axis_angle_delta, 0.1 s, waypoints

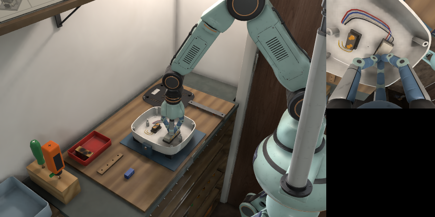R 398 143 83, 1 0 -100, -100 0 -1, 1, tips 0 -8 146, 8 5 146, -7 5 146. Base. Camera -89 901 892, 45 -65 -61, -82 -57 0

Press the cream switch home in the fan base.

position: 0.0 0.0 -1.9; rotation: 0.33 0.94 0.04 0.6; thumb: 0.0 0.0 0.0; index: -0.3 -0.2 0.0; middle: 0.1 -0.2 0.0
base: 0.0 0.0 0.0
